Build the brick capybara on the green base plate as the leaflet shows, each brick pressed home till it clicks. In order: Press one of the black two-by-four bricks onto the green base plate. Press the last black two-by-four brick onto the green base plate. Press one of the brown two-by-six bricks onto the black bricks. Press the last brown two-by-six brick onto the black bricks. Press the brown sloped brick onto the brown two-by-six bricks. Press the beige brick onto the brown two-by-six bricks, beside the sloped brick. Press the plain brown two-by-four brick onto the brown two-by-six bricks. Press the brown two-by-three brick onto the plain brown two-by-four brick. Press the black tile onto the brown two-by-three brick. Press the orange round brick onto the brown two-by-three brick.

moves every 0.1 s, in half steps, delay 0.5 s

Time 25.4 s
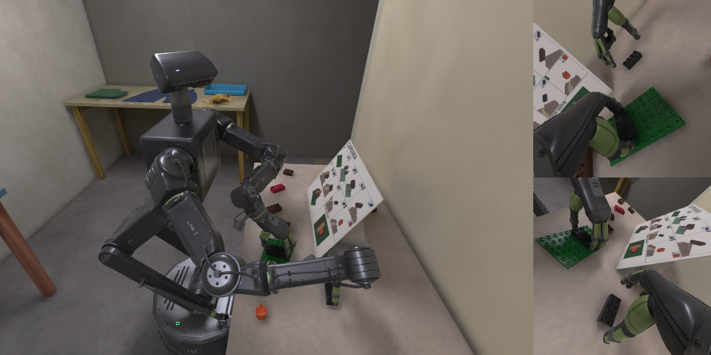C532 R549656366499600500508500600094t515492624i524601626m506601626r490540566l479539560e480623344 L509663401503600503404502526058t514485624i522412628m506413625r489457556l478458551e509618479

L500480504t501508500i502484495r500501504l501501504
L499464503t501502500i502485495r501503504l501502504
L494466501i501497499m501501500r501502504l501501504
L490478503i500503500r500501505
L477488507i500508501l500499503
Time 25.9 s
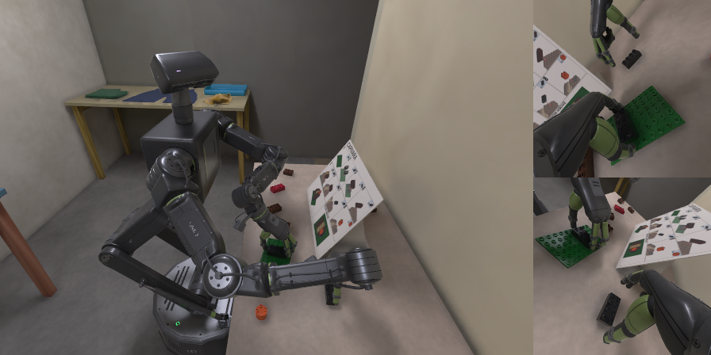C532 R550656366499600500508500600094t515492624i524601626m506601626r490540566l479539560e480623344 L510663401502600504404501526075t514496624i522404627m506408625r490458558l478460552e509618479

L463494512i500508500l500500502
L458498514i501507499r500500501
L464500513
L478502509e498500496
L489504505
